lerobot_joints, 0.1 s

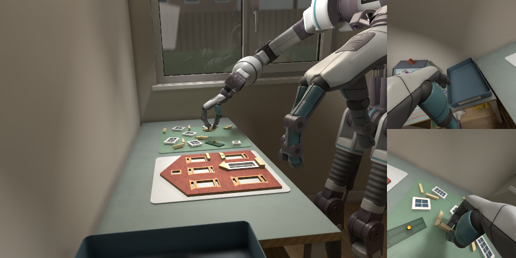R joints 11 71 -35 119 18 -67 85, 501 -456 73, 2 -2 -100, 85 -53 2, 6, tips 22 45 153, 29 71 154, 6 71 154. L joints 32 58 -15 102 52 -73 19, 673 483 282, 0 0 -100, -100 0 0, 119, tips 21 13 152, 30 -130 154, 6 -130 154. Torso joints 569. Base. Camera 977 781 418, -28 -92 -26, -95 30 -5
{"right_j1.pos": 10.7, "right_j2.pos": 70.8, "right_j3.pos": -34.8, "right_j4.pos": 118.8, "right_j5.pos": 17.7, "right_j6.pos": -67.2, "right_j7.pos": 85.2, "right_grip.pos": 5, "right_thumb_x.pos": 21.6, "right_thumb_y.pos": 45.2, "right_thumb_z.pos": 152.7, "right_index_x.pos": 29.2, "right_index_y.pos": 71.4, "right_index_z.pos": 154.5, "right_middle_x.pos": 6.3, "right_middle_y.pos": 71.3, "right_middle_z.pos": 154.2, "left_j1.pos": 32.1, "left_j2.pos": 58.2, "left_j3.pos": -14.9, "left_j4.pos": 102.3, "left_j5.pos": 51.9, "left_j6.pos": -73.3, "left_j7.pos": 19.1, "left_grip.pos": 100, "left_thumb_x.pos": 21.4, "left_thumb_y.pos": 13.5, "left_thumb_z.pos": 151.9, "left_index_x.pos": 30.0, "left_index_y.pos": -129.6, "left_index_z.pos": 153.6, "left_middle_x.pos": 5.8, "left_middle_y.pos": -130.1, "left_middle_z.pos": 154.5, "t1.pos": 568.9, "forward.pos": 0.0, "left.pos": 0.0, "turn_left.pos": 0.0}

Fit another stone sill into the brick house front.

{"right_j1.pos": 12.5, "right_j2.pos": 66.2, "right_j3.pos": -36.9, "right_j4.pos": 122.1, "right_j5.pos": 14.6, "right_j6.pos": -71.4, "right_j7.pos": 82.6, "right_grip.pos": 0, "right_thumb_x.pos": 23.6, "right_thumb_y.pos": 61.0, "right_thumb_z.pos": 147.6, "right_index_x.pos": 29.0, "right_index_y.pos": 60.8, "right_index_z.pos": 150.8, "right_middle_x.pos": 6.1, "right_middle_y.pos": 66.3, "right_middle_z.pos": 151.9, "left_j1.pos": 32.1, "left_j2.pos": 58.2, "left_j3.pos": -14.9, "left_j4.pos": 102.2, "left_j5.pos": 51.9, "left_j6.pos": -73.2, "left_j7.pos": 19.1, "left_grip.pos": 100, "left_thumb_x.pos": 21.3, "left_thumb_y.pos": 13.5, "left_thumb_z.pos": 151.9, "left_index_x.pos": 30.0, "left_index_y.pos": -129.5, "left_index_z.pos": 153.6, "left_middle_x.pos": 5.8, "left_middle_y.pos": -130.1, "left_middle_z.pos": 154.5, "t1.pos": 568.9, "forward.pos": 0.1, "left.pos": -0.1, "turn_left.pos": 0.0}
